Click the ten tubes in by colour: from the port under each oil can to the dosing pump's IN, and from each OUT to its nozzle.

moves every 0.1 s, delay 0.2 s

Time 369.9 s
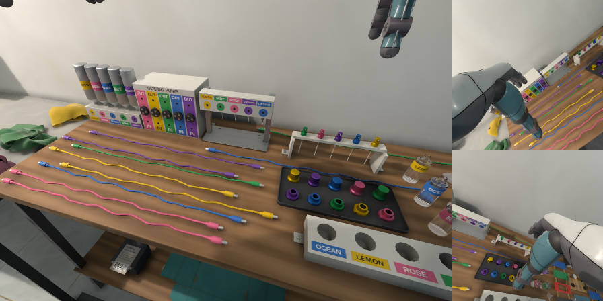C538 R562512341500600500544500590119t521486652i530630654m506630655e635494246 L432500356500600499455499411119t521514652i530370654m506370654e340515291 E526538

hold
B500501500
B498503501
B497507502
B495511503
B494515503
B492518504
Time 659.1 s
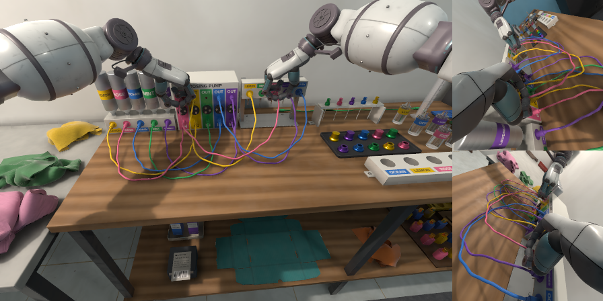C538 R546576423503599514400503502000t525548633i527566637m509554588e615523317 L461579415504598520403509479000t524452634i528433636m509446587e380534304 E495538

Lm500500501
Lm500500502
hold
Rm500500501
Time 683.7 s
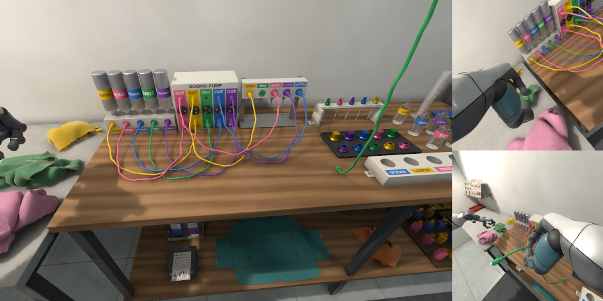C538 R556490325445578471454500589000t524549635i528565636m509557577e665518257 L371576346500600500491499400004t524460633i527424636m509446593e329533213 E495538

R453521503501503499500t506528480i506475480e489492520
R453521503501503499500e488491521
R453521502501502499500e486490523
R455525503501503498500t506528480
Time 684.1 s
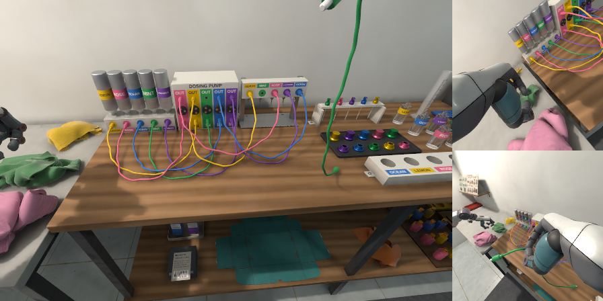C538 R535498326446580474457500590000t523549635i528565636m509556578e660515266 L371576346500600499491499400004t524460633i527424636m509446593e329533213 E495538

R458529504502504498500
R460531505502504498500
R461532505501504498500e482492524
R461534505501505497500
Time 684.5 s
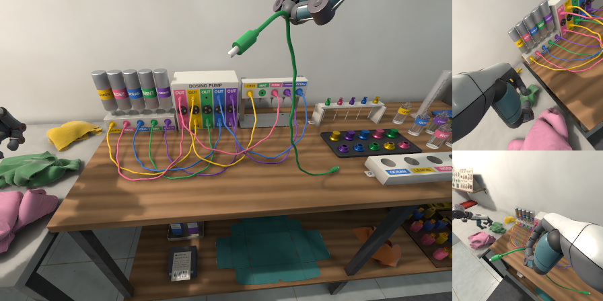C538 R516509328447582478460500592000t523550635i528565636m509556578e653512277 L371576346500600499491499400004t524460633i527424636m509446593e329533213 E495538

R461534505502505497500
R460534505502505497500
R461534505502505497500e472493530
R462534505502505497500e471494530
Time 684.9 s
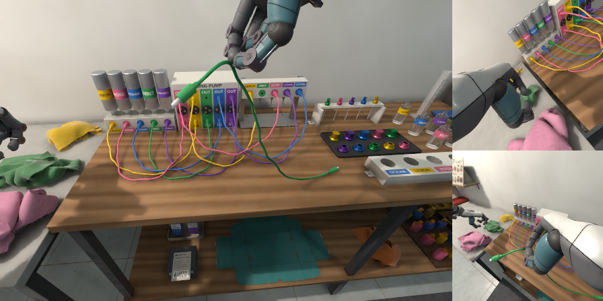C538 R502522330450584481465500594000t523550635i528565636m509556578e647510286 L371576346500600500491499400004t524460633i527424636m509446593e329533213 E495538

R463535506501505497500e466495531
R463537507501505497500e464496531
R465538508502505497500
R466538508502505496500
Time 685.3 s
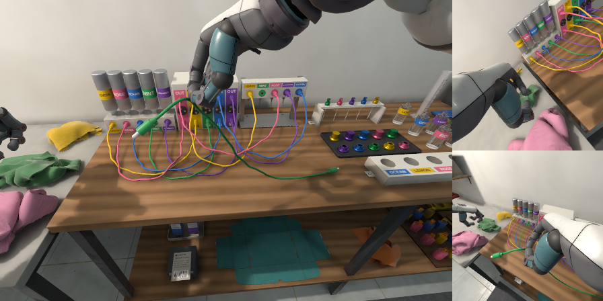C538 R485537332452587486471500596000t523550635i528565636m509556578e633508299 L371576346500600500491500400004t524460633i527424636m509446593e329533213 E495538

R466538508501506496500
R465539508501506496500e455504529
R465539508502505497500e454505526
R467539508502505497500
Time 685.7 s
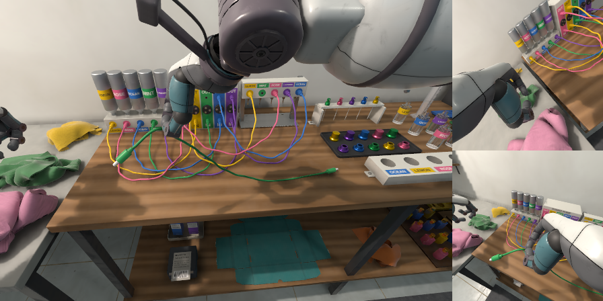C538 R469555336456589490479501598000t523550635i528565636m509556578e612509315 L371576346500600499491499400004t524460633i527424636m509446593e329533213 E495538

R469540508501506496500
R471542509501506496500e455515521
R471543508501506496500e455515518
R473543508501506497500e457517515
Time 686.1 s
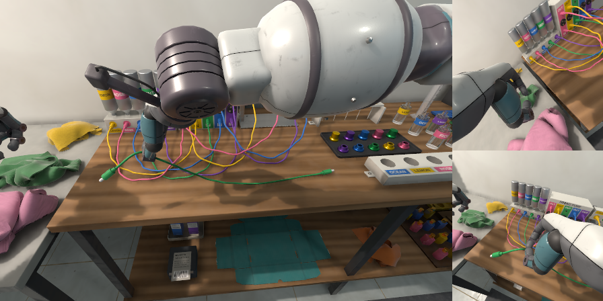C538 R455572339461592494487500599000t523550635i528565636m509556578e593514325 L371576346500600499491499400004t524460633i527424636m509446593e329533213 E495538

R475542508501506497500e460520513 Le500502500
R480540507501505498500e466521510
R486540506501504498500e476525508
R491532506501503499500e484520505
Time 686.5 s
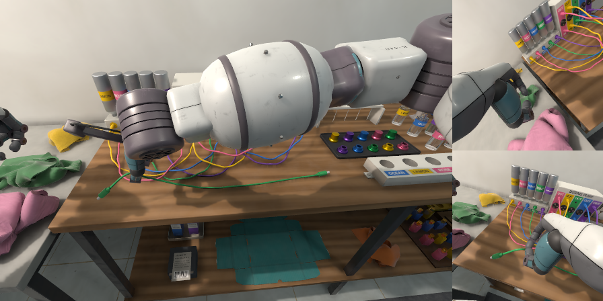C538 R445588342464593498494500600000t523550635i528565636m509556578e580521330 L371577347500600500491500400004t524460633i527424636m509446593e329533214 E495538

R497532504500503499500e488518503
R501524503501502499500e495512502
R504520502501500498500t505525483i505477483e498509501
R504515502500500498500t504521486i504480486m500501498
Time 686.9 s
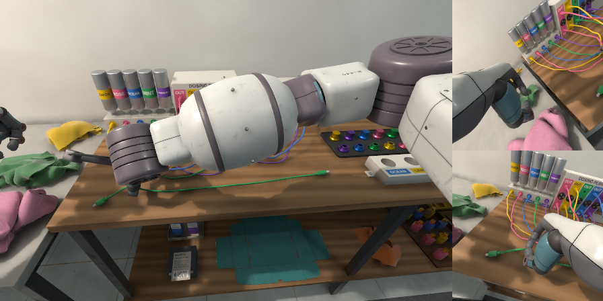C538 R440604344467594500499500600000t523550635i528565636m509556578e571530332 L371576346500600500491500400004t524460633i527424636m509446593e329533213 E495538

R502508502t503518489i503484489m500501497
R502506500500500499500t503515491i503487491m500500499
Rt503517489i503484489
Rt504520487i504482487m500499502
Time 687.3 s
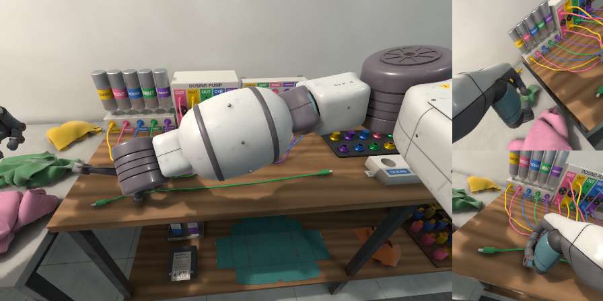C538 R442609345468595500499500600000t524549635i528565636m509557576e571531332 L371576346500600500491500400004t524460633i527424636m509446593e329533213 E495538

Rt505523485i505480485
Rt505525483i505478483
Rt506527481i506476481m500500501
Rt506528480i506475480
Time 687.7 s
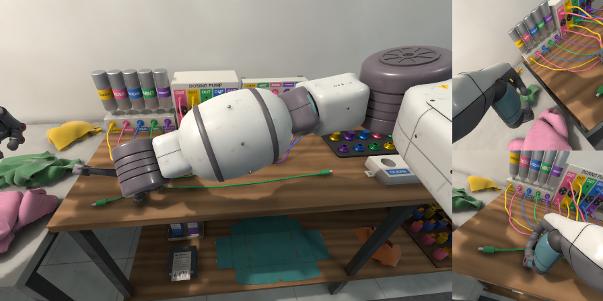C538 R442609345469595500499499600000t523549635i528564636m509556578e571531332 L371576346500600500491500400004t524460633i527424636m509446593e329533213 E495538

R501504500t504520486i504483487m500499504
Rt502504494i501499495m500499507
Rt501492499i499510499m500497511
R501502500t501491499i499512500m500499511
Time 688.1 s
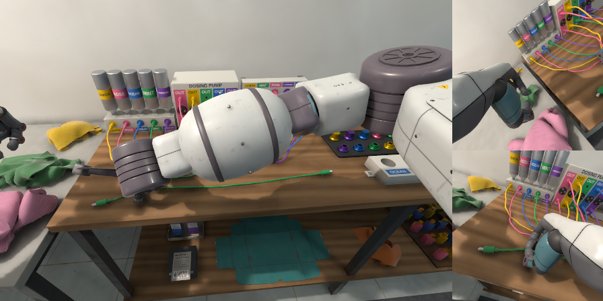C538 R442609345469595500499499600000t523549635i528565636m509555580e571531332 L371576346500600500491500400004t524460633i527424636m509446593e329533213 E495538

R500494500t501489500i498513502
R500485500t500493500i499505501
R500474500t500498500e501481498
R501469500t499501500e504479498
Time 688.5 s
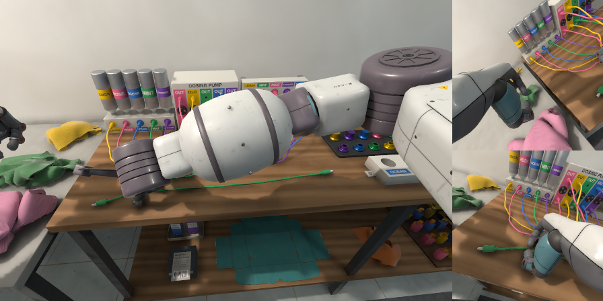C538 R442608345469595500499500600006t525540633i527577635m509554592e572530332 L371576346500600499491499400004t524460633i527424636m509446593e329533213 E495538

R508475500i500499500e511483497 L503500499500499500500
R519487501500499498500e520490496 L506502498500498500500
R533486503500498497500e532485492 L511501498500497500500
R544486502500498497500e542484488 L515504495500496500500
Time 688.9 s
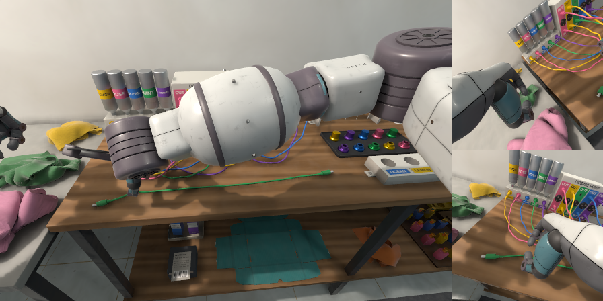C538 R445598345469595500499499600006t524540633i526577635m509554592e576523331 L372576346500600500492500400004t524460633i527424636m509446593e330533213 E495538

R543485502500498497500 L514503495500496500500e500500501
R535488502500498498500 L511502496500497500500
R529492501500498497500e530492489 L508503498500497500500
R527489502e527488488 L508501499500497500500e500499502
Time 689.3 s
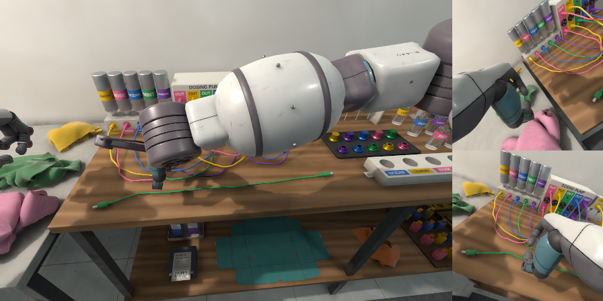C538 R461592346473596500496499600005t524540633i526577635m509554592e592519326 L377578344500600500497500400004t524460633i527424636m509446593e329533214 E495538

R529490502500499498500e526491487 L509502497500497500500
R530493501499498497500e527496487 L509504496499497500500
R529488502500498498500e527492485 L510500498500498500500
R529490501500498498500e527492484 L509502497500498500500
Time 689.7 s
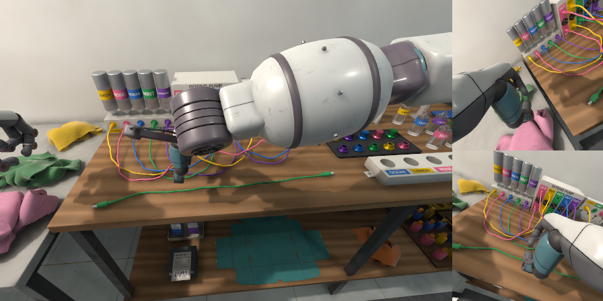C538 R474588347476597500494498600005t524540633i526577635m509554592e605515320 L381579343500600500502500400004t524460633i527424636m509446593e329533214 E495538

R529491502500499498500e527495484 L509503497500497500500
R528491502500499497500e527495484 L509502497500497500500
R528491503500498498500e526494482 L509502498500497500500
R529493503500498498500 L509503498500497500500
